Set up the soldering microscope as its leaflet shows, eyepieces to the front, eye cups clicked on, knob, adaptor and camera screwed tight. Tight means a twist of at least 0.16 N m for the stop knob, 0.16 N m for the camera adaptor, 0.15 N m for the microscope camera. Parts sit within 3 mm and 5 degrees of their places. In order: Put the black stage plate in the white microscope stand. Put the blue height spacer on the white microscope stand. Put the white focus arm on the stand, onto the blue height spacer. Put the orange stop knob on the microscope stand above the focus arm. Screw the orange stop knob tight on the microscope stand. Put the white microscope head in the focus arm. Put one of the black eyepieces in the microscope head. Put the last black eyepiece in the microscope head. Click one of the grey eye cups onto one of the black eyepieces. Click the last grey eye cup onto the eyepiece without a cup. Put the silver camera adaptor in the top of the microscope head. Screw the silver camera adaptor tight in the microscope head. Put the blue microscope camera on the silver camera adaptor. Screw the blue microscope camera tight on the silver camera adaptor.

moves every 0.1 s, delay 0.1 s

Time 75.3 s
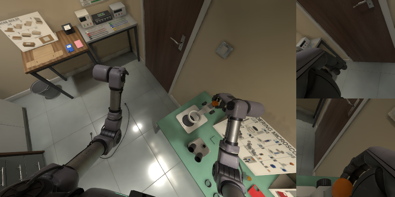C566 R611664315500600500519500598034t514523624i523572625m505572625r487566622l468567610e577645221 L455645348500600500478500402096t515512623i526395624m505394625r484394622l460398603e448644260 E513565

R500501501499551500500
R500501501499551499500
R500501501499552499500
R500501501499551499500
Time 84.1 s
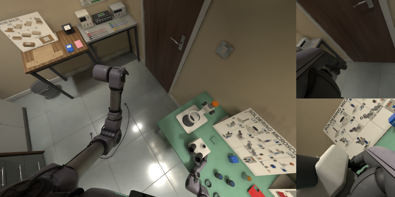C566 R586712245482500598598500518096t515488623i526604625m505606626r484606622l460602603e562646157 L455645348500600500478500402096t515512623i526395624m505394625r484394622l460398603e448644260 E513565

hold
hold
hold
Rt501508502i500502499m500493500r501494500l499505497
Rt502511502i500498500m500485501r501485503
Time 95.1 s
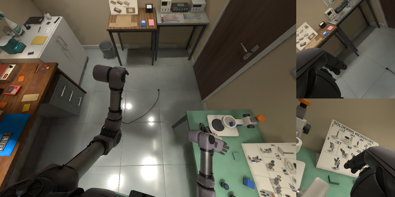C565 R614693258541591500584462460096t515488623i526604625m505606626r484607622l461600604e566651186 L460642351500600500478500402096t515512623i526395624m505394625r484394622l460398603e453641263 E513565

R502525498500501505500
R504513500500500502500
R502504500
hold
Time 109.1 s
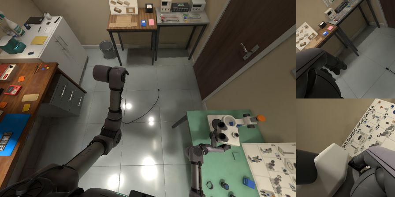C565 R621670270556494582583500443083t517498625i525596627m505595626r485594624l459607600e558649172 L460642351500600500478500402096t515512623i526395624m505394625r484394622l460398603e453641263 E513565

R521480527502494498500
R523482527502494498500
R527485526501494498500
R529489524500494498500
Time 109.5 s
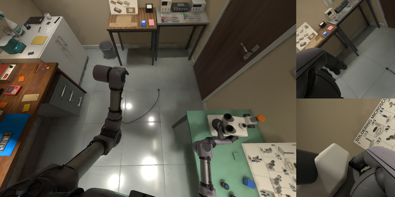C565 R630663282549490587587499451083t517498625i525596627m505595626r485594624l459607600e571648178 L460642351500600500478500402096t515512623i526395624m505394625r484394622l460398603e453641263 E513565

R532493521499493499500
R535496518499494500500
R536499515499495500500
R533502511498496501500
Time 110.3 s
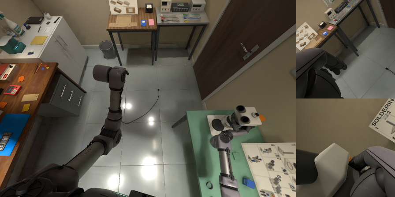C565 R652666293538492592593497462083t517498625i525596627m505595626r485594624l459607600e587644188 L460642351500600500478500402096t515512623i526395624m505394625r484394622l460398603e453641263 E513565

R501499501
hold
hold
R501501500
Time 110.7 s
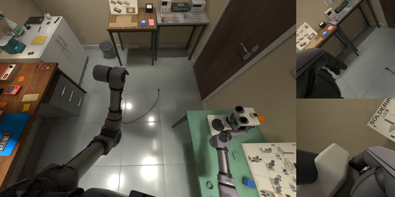C565 R652667293538492592592497462083t517498625i525596627m505595626r485594624l459607600e587644188 L460642351500600500478500402096t515512623i526395624m505394625r484394622l460398603e453641263 E513565

R501504500500500501500
R501506501
R501505501
R501507501
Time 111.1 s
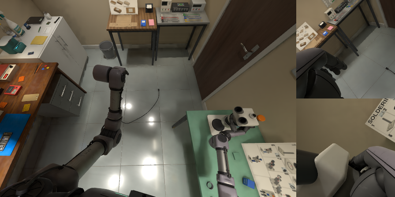C565 R652669293538492592593498462083t517498625i525596627m505595626r485594624l459607600e586645189 L460642351500600500478500402096t515512623i526395624m505394625r484394622l460398603e453641263 E513565

R501510500
R501513501
R501513501500501500500
R502512501
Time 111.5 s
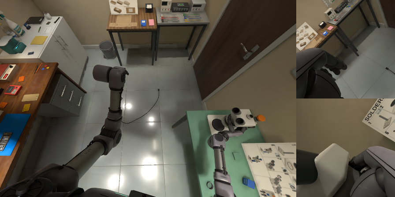C565 R652675293538492592592498462083t517498625i525596627m505595626r485594624l459607600e582647193 L460642351500600500478500402096t515512623i526395624m505394625r484394622l460398603e453641263 E513565

R502510500
R501505501
R501500501
hold
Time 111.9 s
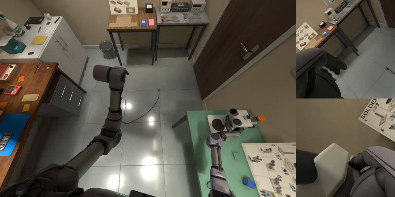C565 R652679293538492592592497461083t517498625i525596627m505595626r485594624l459607600e581647195 L460642351500600500478500402096t515512623i526395624m505394625r484394622l460398603e453641263 E513565

hold
R501501500t502519501i499494501m500493500r501493500l500502498
R500501498t499500500i500499500m500499500r500500501l500501500
R495501487t499500500i500501500m500501500r500501500
R489502474t500500501i500501500m500501500r500501500
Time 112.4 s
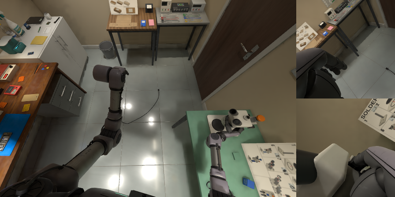C565 R651679292538492592592497461086t517495624i525596627m505596626r485595624l459607600e581647193 L460642351500600500478500402096t515512623i526395624m505394625r484394622l460398603e453641263 E513565

R485505464499500501500t501500501i500501500m500501500r500501500
R483506463498500500500t500496500i500504499m500505500r500505500l500498501
R478510470491501500500t499493498i501506498m500509499r499509499l501496503
R472516476483501501500t498493498i501506498m500509499r499508498
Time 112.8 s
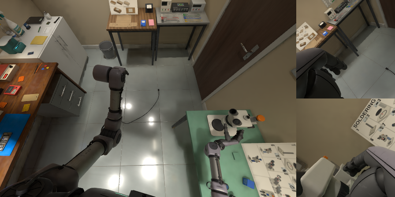C565 R644682277539499592592495461093t517493625i525600626m505601626r485600624l459606601e578646177 L460643351500600500478500402096t515512623i526395624m505394625r484394622l460398603e453641263 E513565

R468520479478501501500i501505498r499506498l501496502
R466522477475501501500l500498501
R464523476474500502500
R464523476473499503500r500501500l500498501
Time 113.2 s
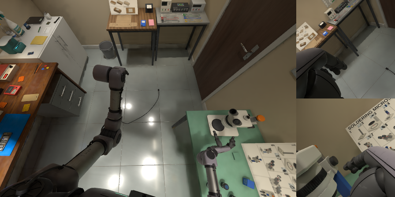C565 R629692266541532586591483463096t515488623i525601626m505606625r484605622l460603603e573644165 L460643351500600500478500402096t515512623i526395624m505394625r484394622l460398603e453641263 E513565

R468520480475499504500l500499501
R473517483479499504500l500499501
R484511490488499502500
R495504497496499501500l500501500
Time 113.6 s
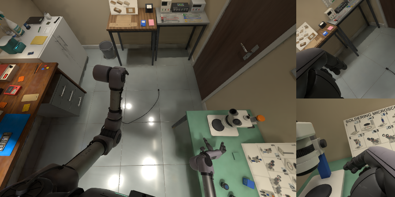C565 R618700258538557573593477469096t515488623i525601626m505606625r484606622l460601604e568642159 L460643351500600500478500402096t515512623i526395624m505394625r484394622l460398603e453641263 E513565

hold
hold
hold
hold
hold
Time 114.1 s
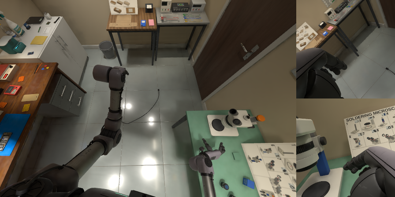C565 R618701259537558573593478470096t515488623i525601626m505606625r484606622l461601604e568642159 L460642351500600500478500402096t515512623i526395624m505394625r484394622l460398603e453641263 E513565

hold
R499500499
hold
R500500500
hold
R500498500 L500498500
R500493500e499494500 L500494500e500494500
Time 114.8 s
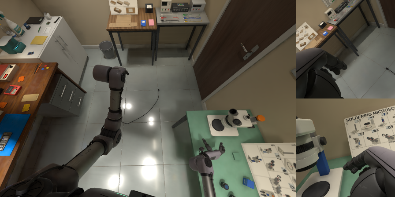C565 R618701258537558573593478470096t515488623i525601626m505606625r484606622l461601604e568642158 L460642351500600500478500402096t515512623i526395624m505394625r484394622l460398603e453641263 E513565

R500487500e499487501 L500487500e500486500
R500481501e499481500 L500480500e500481500
R500475500e501478499 L500475500e500478502
R500474500e502477498 L500474500e501477503
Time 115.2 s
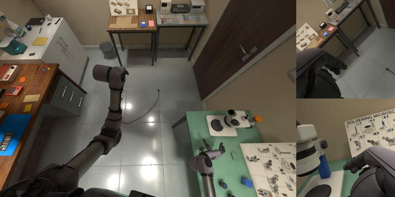C565 R616698256537558573593478471096t515488623i525601626m505606625r484606622l461601604e567639156 L457640348500600500479500402096t515512623i526395624m505394625r484394622l460398603e451638261 E513565

R500476500e501478499 L500476500e500478502
R500479500e500479500 L500478500e500479500
R500480500e499480500 L500480500e500479500
R500480500e499480501 L500480500e500480500
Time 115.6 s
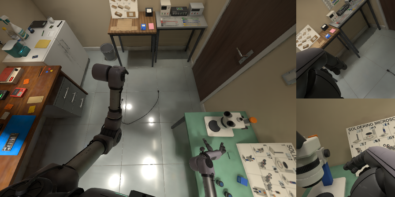C566 R620696251538558572593478469096t515488623i525601626m505606625r484606622l461601604e571637151 L463638345500600500477500403096t515512623i526395624m505394625r484394622l460398603e456637258 E513565

R500479500e500480500 L500480500e500480500
R500480500e500480500 L500480500e500480500
R501479500e500479500 L500479500e500479500
R501480500e499479501 L500479501e500479500
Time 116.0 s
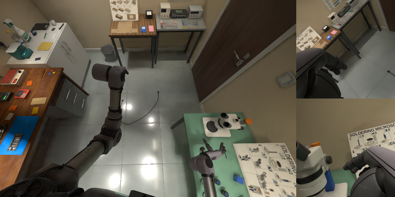C565 R617699254538558572593478470096t515488623i525601626m505606625r484606622l461601604e568641154 L460641348500600500478500403096t515512623i526395624m505394625r484394622l460398603e453640261 E513565

R500480500e498479501 L500481500e500479499
R500485500e496481503 L500486500e499481496
R500492500e497488503 L500492500e499488497
hold
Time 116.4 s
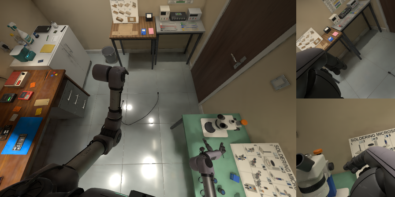C565 R616697255538558572593477470096t515488623i525601626m505606625r484606622l461601604e566638156 L458639349500600500478500403096t515512623i526395624m505394625r484394622l460398603e451637261 E513565

hold
hold
R500499500
hold
B499498501
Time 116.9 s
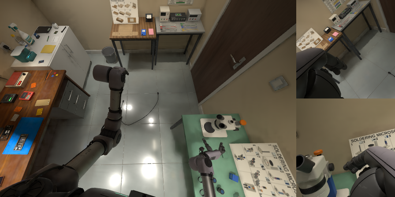C566 R617701253538558572593478469096t515488623i525601626m505606625r484606622l461601604e566642153 L460643347500600500477500403096t515512623i526395624m505394625r484394622l460398603e452641259 E513565

B496493505
B490486512
B484478519
B479471524
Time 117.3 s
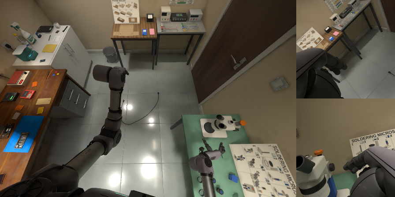C566 R618701252537558573593478471096t515488623i525601626m505606625r484606622l461601604e570642151 L459643344500600500479500402096t515512623i526395624m505394625r484394622l460398603e453641255 E513565

B475463530
B471458534
B468453539
B466450542
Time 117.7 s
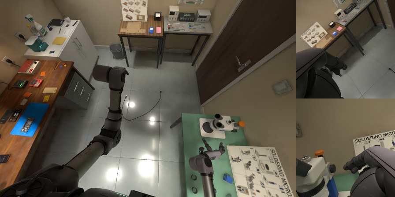C567 R619704249537558573593477471096t515488623i525601626m505606625r484606622l461601604e574645148 L460646340500600500479500402096t515512623i526395624m505394625r484394622l460398603e456645249 E513565

B463446545
B462444546
B462443546
B461442547
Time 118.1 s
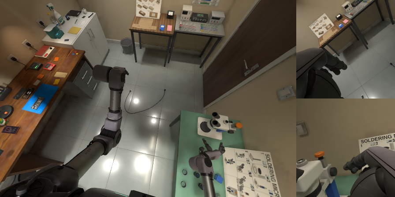C565 R617702254536558573593478472096t515488623i525601626m505606625r484606622l461601604e573643152 L457643343500600500481500402096t515512623i526395624m505394625r484394622l460398603e453642251 E513565

B462443546
B464446544
B466450541
B469454538
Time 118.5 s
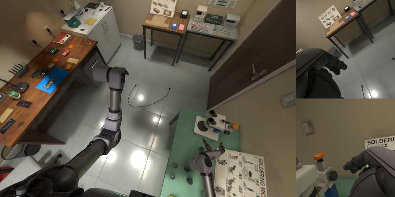C565 R614698250536558573593477472096t515488623i525601626m505606625r484606622l461601604e569639148 L455640340500600500480500402096t515512623i526395624m505394625r484394622l460398603e451638249 E513565

B473460533
L500499501 B477466528
B480472524
B485479518
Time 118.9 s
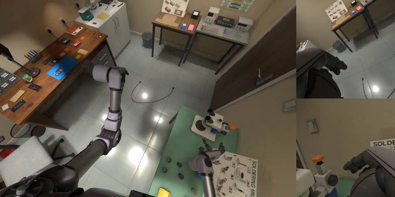C566 R616699251536558573593478472096t515488623i525601626m505606625r484606622l461601604e570641150 L457641341500600500480500402096t515512623i526395624m505394625r484394622l460398603e452640251 E513565

B490487511
hold
hold
hold
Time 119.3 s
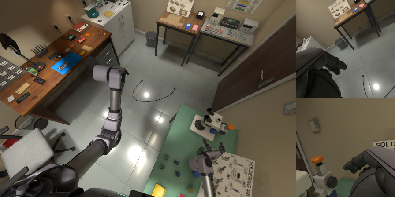C566 R617702251538558572592478469096t515488623i525601626m505606625r484606622l461601604e565644152 L460644346500600500477500403096t515512623i526395624m505394625r484394622l460398603e452643258 E513565

hold
hold
hold
E499500
E487500
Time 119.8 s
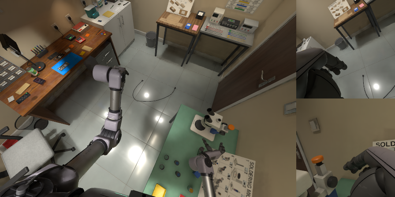C566 R617702251538558572592478469096t515488623i525601626m505606625r484606622l461601604e566644152 L460644346500600500477500403096t515512623i526395624m505394625r484394622l460398603e452643258 E513565

E462500
E429500
E397500
E372501
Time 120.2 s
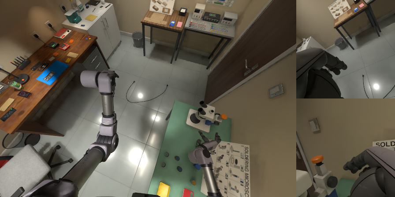C566 R611700266529558576595478480096t515488623i525601626m505606625r484606622l461601604e572642162 L444642342500600500489500401096t515512623i526395624m505394625r484394622l460398603e446641253 E499565

E355501
E350501
E358500
E375500
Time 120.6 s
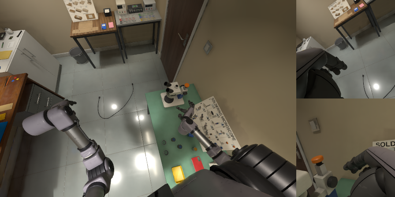C566 R574701327480558579589478539096t515488623i525601626m505606625r484606622l461601604e603643220 L394643293500600500548500412096t515512623i526395624m505394625r484394622l460398603e447642222 E463566

E402500
E437500
hold
hold
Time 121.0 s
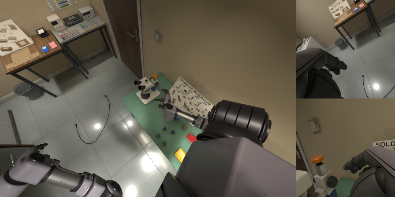C566 R524701349447558562563478574096t515488623i525601626m505606625r484606622l461601604e597643265 L378643239500600500582500443096t515512623i526395624m505394625r484394622l460398603e456642198 E443566

hold
hold
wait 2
R503506488497498495500t500501500i500503499m500499500r500499500l500499501
R506514476495496490500t500504501i500499499m500496499r500496500l501496502
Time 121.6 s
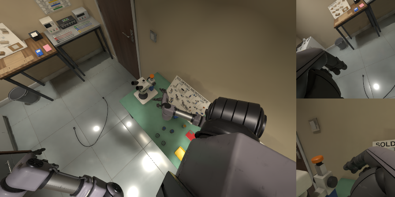C566 R522701351445559559559477577096t515488623i525601626m505606625r484606622l461601604e599642270 L380642235500600500584500446096t515512623i526395624m505394625r484394622l460398603e460641199 E443566

R508519466493495487500t500507502i500496500m500493500r501493500l501494503
R509521461491494485500t500509501i499493499m500490500r501491500l502493503
R510524457490493484500t500511500i500496498m500489500r501490500l502493503
R510525457489492484500t500511500i500497498m500489500r501489500l502492503
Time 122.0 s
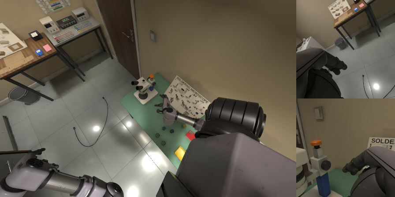C566 R526710335455576547548476584084t516496625i525593627m505597625r485597622l462593607e601640259 L380642235500600500584500446096t515512623i526395624m505394625r484394622l460398603e460641199 E443566

R510524457489492484500t499510500i500497499m500489500r501489500l502492502
R511524457489491484500t499510500i499493500m500490500r501489500l502492501
R511525457489491485500t500510500i499490500m500495500r500495500l501496500
R511525458489491485500t500503500i500495500m500495500r500495500l501497499
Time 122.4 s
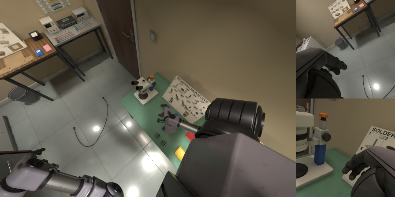C566 R531721316470591529532480593061t515509625i524587626m505584625r486584622l464583610e601638249 L380642235500600500584500446096t515512623i526395624m505394625r484394622l460398603e460641199 E443566

R511525457488490484500t500503500i500495500m500496500r500497500l501497500
R511525457488490485500i500498500m500499500
R510523461489491487500t501514498i499492499m500497499l500499500
R508522466490491488500t500501500i500498500m500499500r500499500
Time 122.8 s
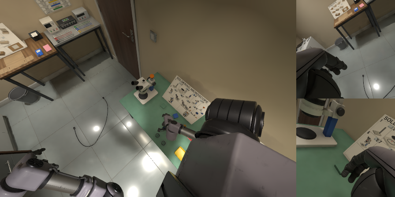C566 R536732296489599510515491599052t515514625i524581625m505580625r486580622l465580610e599637240 L380642235500600500584500446096t515512623i526395624m505394625r484394622l460398603e460641199 E443566

R506523476492494491500t500507499i500495500m500497500
R504522487495497495500t500494501i500502501m500500501
R501513495t500496500i500502500m500501500
R501504498
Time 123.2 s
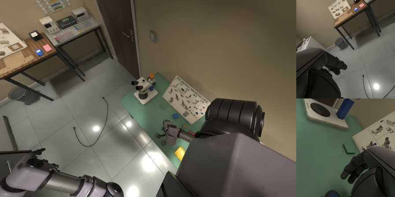C566 R539740287500600500506500600045t515518624i523577626m505578625r486580622l465580609e595637239 L380640235500600500584500446096t515512623i526395624m505394625r484394622l460398603e460639199 E443566

hold
R500500500
R500502501
R500512500
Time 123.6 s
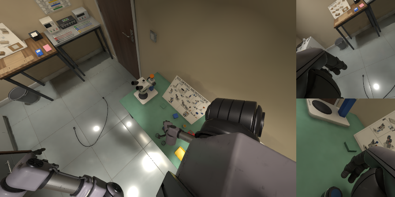C566 R539742287500600500506500600050t515514624i523579625m505580625r486580622l465580609e595639239 L380642235500600500584500446096t515512623i526395624m505394625r484394622l460398603e460641199 E443566

R500523500
R499524500
R500519500
R501510500
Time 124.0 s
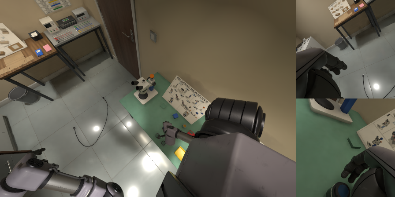C566 R539751287500600500506500600050t515514624i523579625m505580625r486580622l465580609e590642242 L380642235500600500584500446096t515512623i526395624m505394625r484394622l460398603e460641199 E443566

R500503500
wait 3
Rt500502500i500498500m500499500r500498500l500498500
Rt500506500i500495500m500495500r500495500l501495500
Rt500509500i499492500m500492500r501492500l502492500
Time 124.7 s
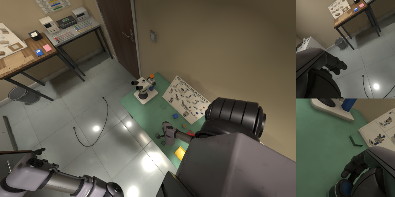C566 R539752287500600500506500600049t515515624i523578625m505579625r486579622l465579609e590642242 L380642235500600500584500446096t515512623i526395624m505394625r484394622l460398603e460641199 E443566

Rt500511500i499490500m500490500r501490500l502490500
Rt500510500i499490500m500489500l501494500
Rt500503500i500498500m500499500l501497500
Rt501508498i500496499m500500499r500498500l500498500
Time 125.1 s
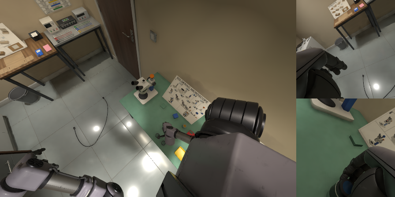C566 R539752287500600500506500600031t515523625i522570626m505569626r487568622l467569609e590642242 L380642235500600500584500446096t515512623i526395624m505394625r484394622l460398603e460641199 E443566

Rt502515496i500494498m500499499
R500498500t502515496i499492498m500497499
R498487501t501516496i499489497m500494499r500498500l500498500
R495475503500499499500t501514496i499488497r500497500l501497500
